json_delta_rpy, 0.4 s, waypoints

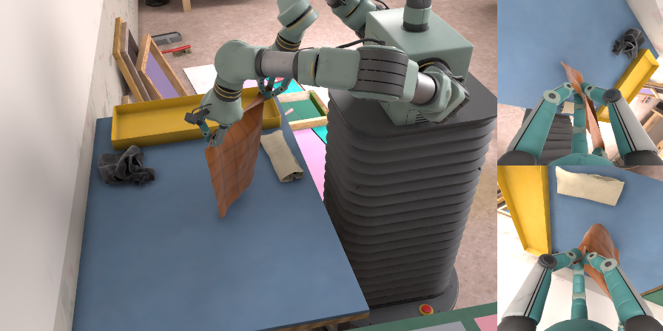R 411 7 286, 27 -24 -93, 28 95 -17, 0, tips 0 -7 147, -1 8 147, -8 1 149. L 580 187 286, 25 -26 -93, 85 -40 34, 0, tips 0 8 148, 6 -4 149, -5 -5 148. Base. Camera 619 1151 961, -10 -78 -62, -98 16 -5

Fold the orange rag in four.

{"right": {"position": {"x": -0.8, "y": -1.1, "z": 0.1}, "rotation": {"roll": -0.2, "pitch": 0.2, "yaw": -0.2}, "grip": 0.12, "thumb": {"thumb_x": 0.0, "thumb_y": 17.1, "thumb_z": -9.9}, "index": {"index_x": -17.0, "index_y": -18.3, "index_z": -15.7}, "middle": {"middle_x": 24.4, "middle_y": -10.4, "middle_z": -16.7}}, "left": {"position": {"x": 1.1, "y": 0.6, "z": -0.5}, "rotation": {"roll": -0.2, "pitch": 0.0, "yaw": 0.2}, "grip": 0.13, "thumb": {"thumb_x": 0.0, "thumb_y": -20.4, "thumb_z": -11.7}, "index": {"index_x": -23.4, "index_y": 14.1, "index_z": -17.7}, "middle": {"middle_x": 22.3, "middle_y": 14.6, "middle_z": -17.0}}, "base": {"forward": 0.1, "left": 0.0, "turn_left": 0.0}}
